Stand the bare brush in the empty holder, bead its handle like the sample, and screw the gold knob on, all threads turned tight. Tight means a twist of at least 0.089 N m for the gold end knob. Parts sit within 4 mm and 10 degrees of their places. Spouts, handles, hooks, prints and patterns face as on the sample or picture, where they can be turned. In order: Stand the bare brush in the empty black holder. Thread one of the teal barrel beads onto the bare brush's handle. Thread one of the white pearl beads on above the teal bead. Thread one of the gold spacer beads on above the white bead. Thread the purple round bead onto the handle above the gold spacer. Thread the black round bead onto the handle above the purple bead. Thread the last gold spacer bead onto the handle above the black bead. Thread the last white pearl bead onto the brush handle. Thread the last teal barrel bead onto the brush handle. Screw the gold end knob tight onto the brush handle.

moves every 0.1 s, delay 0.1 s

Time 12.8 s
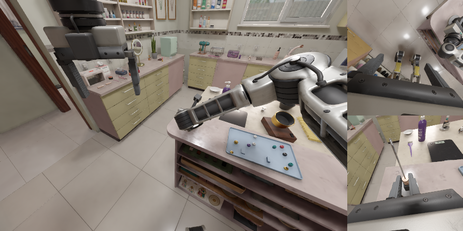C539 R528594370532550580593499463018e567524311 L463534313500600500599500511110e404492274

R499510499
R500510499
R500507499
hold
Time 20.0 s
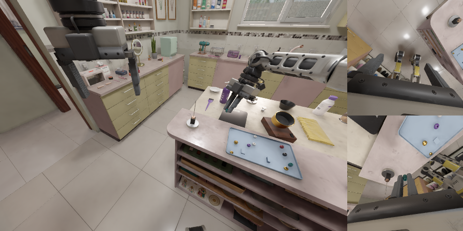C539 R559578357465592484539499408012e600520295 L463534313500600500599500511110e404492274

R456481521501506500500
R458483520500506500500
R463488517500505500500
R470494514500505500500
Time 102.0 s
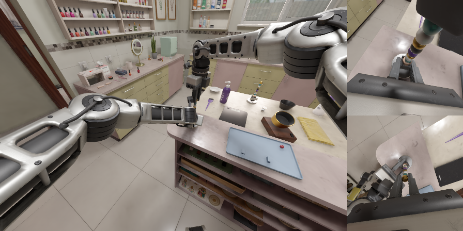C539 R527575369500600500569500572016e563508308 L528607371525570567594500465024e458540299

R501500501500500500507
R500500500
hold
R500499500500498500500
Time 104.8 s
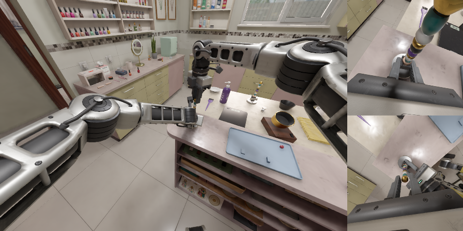C539 R527575370500600500552500414023e568518310 L528608371525570567594500465024e458540299

R500500500500445500500
R500500500500445500500
R500500500500445500500
R500500500500447500500
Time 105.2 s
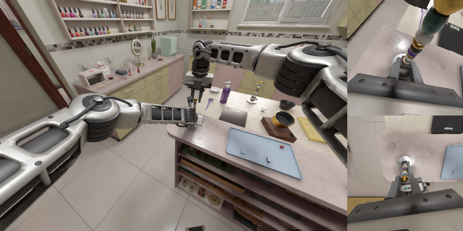C539 R527575369500600500598500481023e568520310 L528608371525570567594500465024e458540299

R500500500500464500500
R500500500500486500500
R500500500500497500500
R500500500500500500489
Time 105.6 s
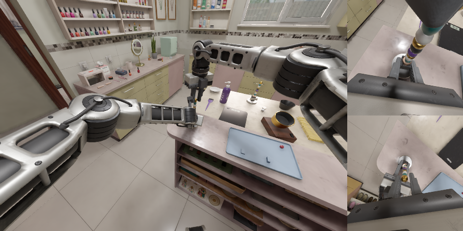C539 R527575370500600500594500533023e568521310 L528608371525570567594500465024e458540299

hold
R500500500500502500500
R500500500500519500500e500496499
R500500500500540500500
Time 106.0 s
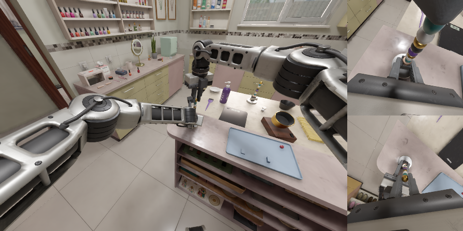C539 R527575370500600500595500533016e568521310 L528608371525570567594500465024e458540299

R500500500500552500500
R500500500500555500500
R500500500500555500500 L500500500
R500500500500555500500
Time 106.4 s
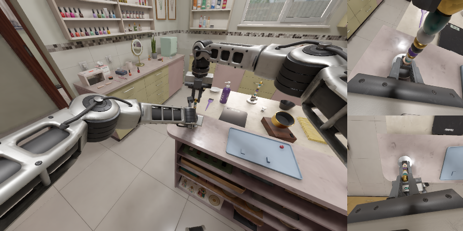C539 R527575369500600500593500463016e568519310 L528608371525570567594500465024e458540299

R500500500500555500500
R500500500500555500500e498494500
R500500500500555500500
R500500500500555500500
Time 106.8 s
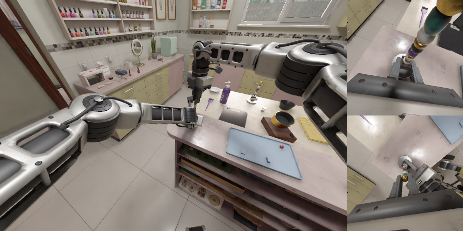C539 R527575369500600500536500407016e568518310 L528608371525570567594500465024e458540299

R500500500500554500500
R500500501500554499500
R500500501500555499500
R501500500500555500500
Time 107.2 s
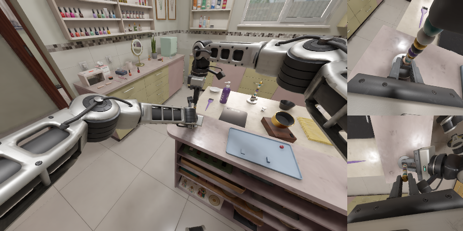C539 R527575369500600500456500410016e567517310 L528608371525570567594500465024e458540299

R501500500501555500500
R501500500500555499500e497494499
R500500500500555499500
R500500500500555499500
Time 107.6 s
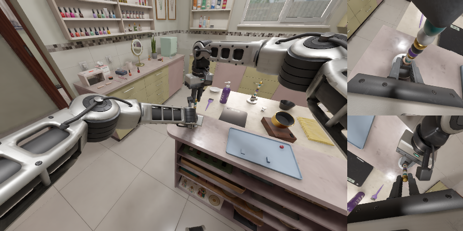C539 R527575369500600500404500473016e567515309 L528608371525570567594500465024e458540299

R500500500500555500500
R500500500500555500500
R500500500500555500500
R500500500500555499500
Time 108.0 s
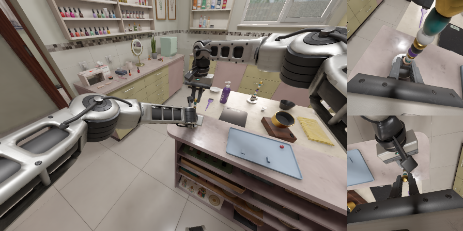C539 R527575369499600500415500553016e566513309 L528608371525570567594500465024e458540299

R500500500500555499500e495493499
R500500500500555500500
R500500500500555500500
R500500500500554500500
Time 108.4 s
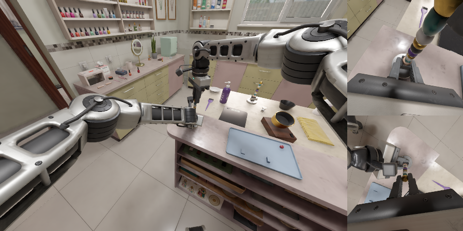C539 R527575369500600500482500598016e565511308 L528608371525570567594500465024e458540299

R500500500500554500500
R500500500500553500500
R500500500500537500500
hold
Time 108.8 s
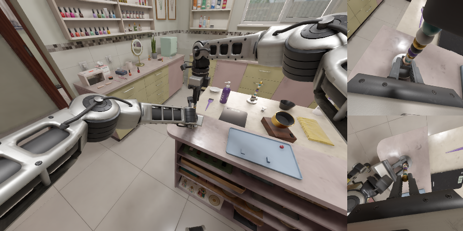C539 R527575369500600500559500581016e564510308 L528608371525570567594500465024e458540299

hold
R500500501500500500500
hold
R500500500
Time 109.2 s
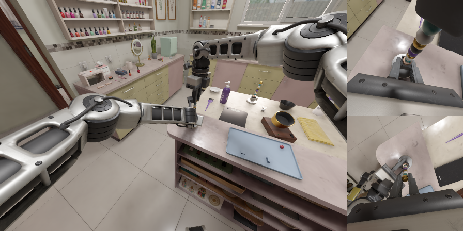C539 R527575369500600499569501572016e563509308 L528608371525570567594500465024e458540299

hold
R501500500500500500510
R501500500500500500507
R500500500500499500500
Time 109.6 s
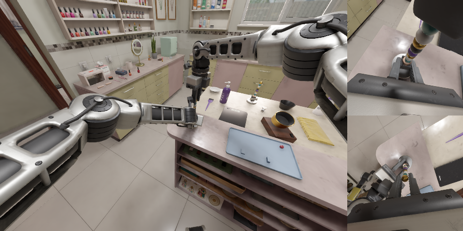C539 R527575370500600500569500572026e564509308 L528608371525570567594500465024e458540299

R499500500500481500500
R500500500500459500500
R501500500500448500500
R500500500500446500500e501502500
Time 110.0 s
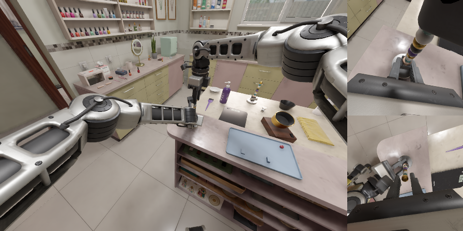C539 R527575370500600500544501590026e564510308 L528608371525570567594500465024e458540299

R499500500501445500500
R499500500501445500500
R500500500500445500500
R501500500500445500500
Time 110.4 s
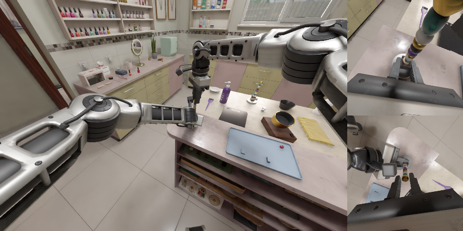C539 R527575369500600500464500593023e565512308 L528608371525570567594500465024e458540299

R500500500500446500500
R500500500500446500500
R500500500500445500500
R500500500500445500500
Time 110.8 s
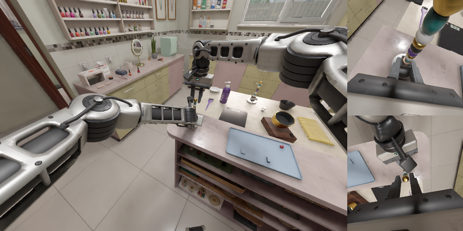C539 R527575369500600500407500537023e566514309 L528608371525570567594500465024e458540299

R500500500500445500500
R500500500500445500500
R500501500500445500500e500501500
R500500500500445500500
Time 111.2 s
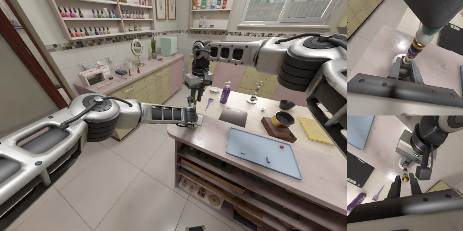C539 R527575369500600500410500456023e567516309 L528608371525570567594500465024e458540299

R500499500500445500500
R501500500500445500500
R500501500500445500500
R500500500500446500500
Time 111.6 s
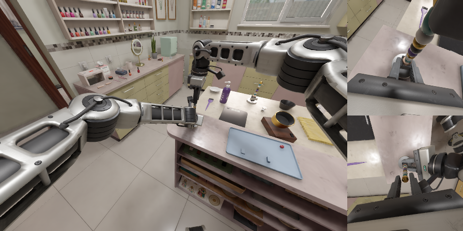C539 R527575369500600500472500404023e567517309 L528607371525570567594500465024e458540299

R500500500500446500500
R500500500500445500500
R500500500499445500500
R500500500500445500500e499499501
